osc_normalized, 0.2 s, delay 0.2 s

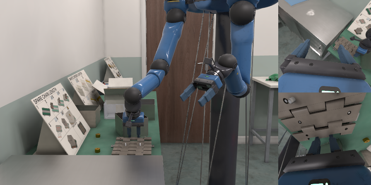R 532 -31 43, -22 -27 -94, 77 -63 0, 31. L 485 287 266, 81 -9 -57, -11 -99 0, 94. Base. Camera 1309 1028 512, -60 -78 -19, -79 61 -1

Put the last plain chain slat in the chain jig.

[0.002, 0.002, -0.008, 0.000, 0.000, 0.000, 0.99, 0.000, 0.000, 0.000, 0.000, 0.000, 0.000, -1.00, 0.000, 0.000, 0.000]
